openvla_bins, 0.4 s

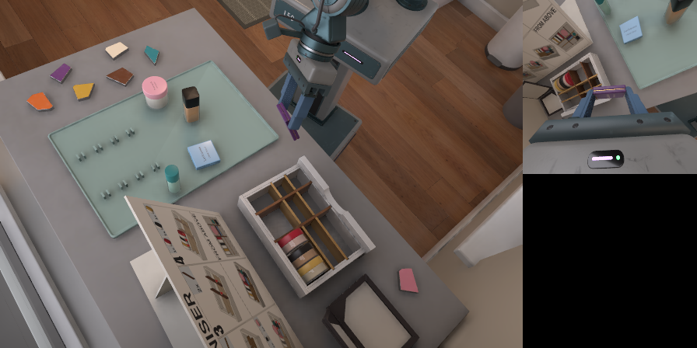R 53 -115 696, -30 73 61, -28 -68 68, 55. Camera 721, 14 -45 -88

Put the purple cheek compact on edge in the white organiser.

149 178 115 139 78 120 104
